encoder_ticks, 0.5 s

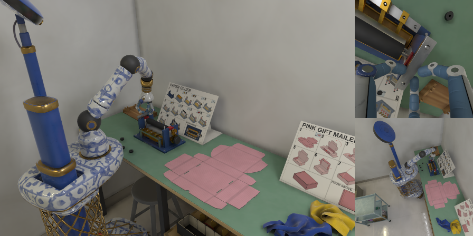R joints 33 42 48 96 -28 60 -54, 528 30 138, -8 10 -99, 22 97 8, 20, tips 0 -24 133, 14 9 132, -11 8 132. Torso joints 518. Base. Camera -823 -1084 915, 76 49 -43, 52 -85 -6
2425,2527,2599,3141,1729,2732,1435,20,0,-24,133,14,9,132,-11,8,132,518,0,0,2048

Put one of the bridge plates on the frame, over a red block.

2419,2538,2590,3147,1720,2716,1440,5,0,-19,130,14,7,131,-10,2,130,518,0,0,2048
